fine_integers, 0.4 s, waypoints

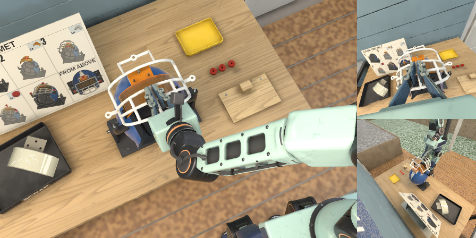R 469 325 1107, 82 13 -56, 14 -99 -1, 7. Base. Camera 115 367 1976, 30 -9 -95, -29 -96 0
46910,32548,110702,-27039,-1878,-14285,692,0,0,0

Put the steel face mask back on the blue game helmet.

45077,32448,108687,-27014,-1780,-14337,29,7,-18,-1
